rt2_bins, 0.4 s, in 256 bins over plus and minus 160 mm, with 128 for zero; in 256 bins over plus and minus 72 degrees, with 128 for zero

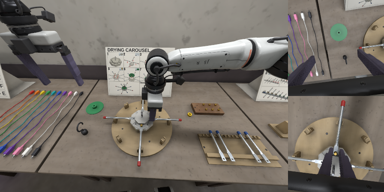R 411 -64 851, 0 0 -100, -99 12 0, 18. L 492 289 1008, 0 0 -100, -11 -99 0, 128. Base. Camera 153 -6 1226, 73 -6 -68, -8 -100 0

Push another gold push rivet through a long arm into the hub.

0 129 108 146 128 128 128 218 128 128 128 128 128 128 0 128 128 128
